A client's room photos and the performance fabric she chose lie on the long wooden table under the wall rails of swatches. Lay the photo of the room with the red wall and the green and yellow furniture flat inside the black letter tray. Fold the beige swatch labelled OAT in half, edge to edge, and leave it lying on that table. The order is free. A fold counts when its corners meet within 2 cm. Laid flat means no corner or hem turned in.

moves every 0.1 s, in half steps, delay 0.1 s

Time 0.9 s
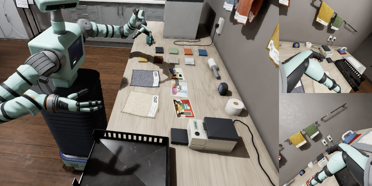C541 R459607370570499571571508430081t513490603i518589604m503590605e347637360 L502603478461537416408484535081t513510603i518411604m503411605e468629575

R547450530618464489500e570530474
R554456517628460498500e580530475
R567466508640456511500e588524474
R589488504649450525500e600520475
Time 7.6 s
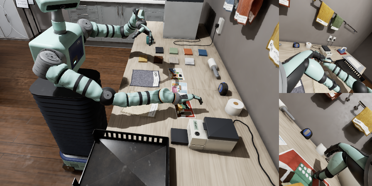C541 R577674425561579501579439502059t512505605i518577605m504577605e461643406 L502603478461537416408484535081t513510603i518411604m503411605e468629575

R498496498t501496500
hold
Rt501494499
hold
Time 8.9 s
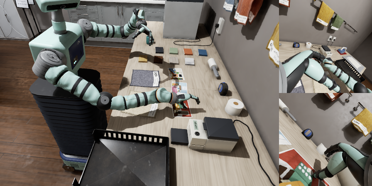C541 R570674425561579501579439502060t513504605i518577605m504577605e453652398 L502603479461537416408484536081t513510603i518411604m503411605e468629575

R410500504t500492499
R408500506e438548461
R410500506e439540467
R413502512t500493499e442538477
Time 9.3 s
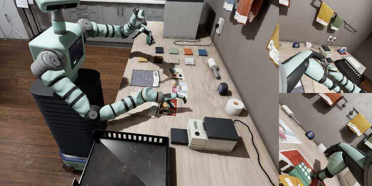C541 R550673427561579501579439502062t513502605i518577605m504577605e439663389 L502603478461537416408484536081t513510603i518411604m503411605e468629575

R415502520e445538489
R433502538e463534509
R466502565t500493499e494526541
R492502585e516518561
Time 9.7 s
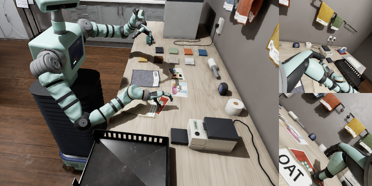C541 R535673433562579501579438502062t512502604i518577605m504577605e431670391 L502603478461537416408484536081t513510603i518411604m503411605e468629575

R500502594500498500500e522510566
R502502594500494500500t503493499e524504560
R500502594500486500500t504494499e524496548
R500502594502480500500t505494499e528490542
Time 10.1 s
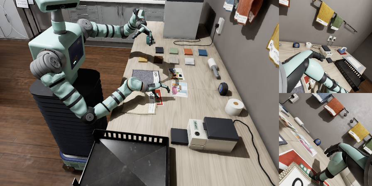C541 R535674451561579502579439504062t509502604i518577605m504577605e435671401 L502603478461537416408484535081t513510603i518411604m503411605e468629575

R502502590502480502500t506494500e528486538
R502502584500480502500t506494500e527484534
R499502572500480500500e524482524
R491502561500478500500e517486513
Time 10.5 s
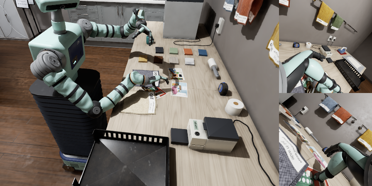C541 R536674472559580512578440517063t512501604i518577605m504577605e442667411 L502603478461537416408484535081t513510603i518411604m503411605e468629575

R480502548500478502500t505495499e510492501
R465502535502480502500t505495499e501498488
R448502523502480500500
R433502514500480500500t503495500
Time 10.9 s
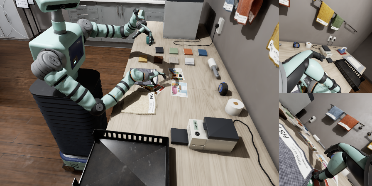C541 R531674482556581520575441529062t515502604i518577605m504577605e443667408 L503603479461537416408484535081t513510603i518411604m503411605e468629575

R418502507500480502500t502495500
R410502506500478502500t501495500
R410502500500478502500t500495499e471508450
R407502496500478502500e471504448
